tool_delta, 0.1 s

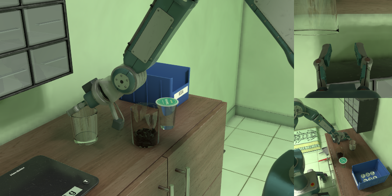R -202 367 839, -76 55 34, -40 0 -91, 37. Camera 489, -1 38 93, 100 2 0

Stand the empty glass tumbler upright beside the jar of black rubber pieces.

R509486498503500502500
